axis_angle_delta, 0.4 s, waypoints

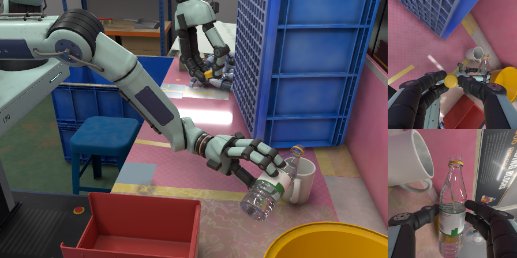R 905 -338 122, 82 -57 -1, -15 -23 96, 51, tips 0 -37 176, 15 36 178, -15 36 177. L 746 -151 295, 32 -13 -94, 73 -59 33, 18, tips 0 21 176, 15 -22 178, -15 -18 177. Camera 792 -991 613, -9 86 -50, 99 10 1

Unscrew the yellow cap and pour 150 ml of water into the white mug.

right position: 0.0 0.0 0.1; rotation: 0.72 -0.54 0.45 0.8; gripper: 3.6; thumb: 0.0 2.1 -0.5; index: 0.0 -1.6 -0.3; middle: 0.0 -1.5 -0.3
left position: 0.0 0.0 0.0; gripper: 0.5; thumb: 0.0 -2.2 -1.0; index: 0.0 1.9 -0.7; middle: 0.0 1.8 -0.7
